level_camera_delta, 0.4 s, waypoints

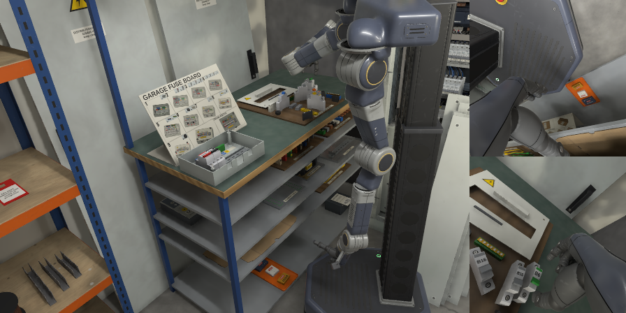R 303 633 1872, 0 100 0, -72 0 70, 39, tips 15 10 124, 15 83 126, 6 44 74, -10 40 66, -22 40 59. L 232 1103 1116, -59 38 72, -49 -87 5, 96, tips 15 12 123, 21 -106 124, 4 -106 125, -13 -107 122, -28 -104 102. Base. Camera 1616, -5 50 87, 99 10 0

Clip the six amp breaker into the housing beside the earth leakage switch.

R503505503500500500501t500499500i500500500m500500500r500500500l500500499 L500500500500500500500 B500500500
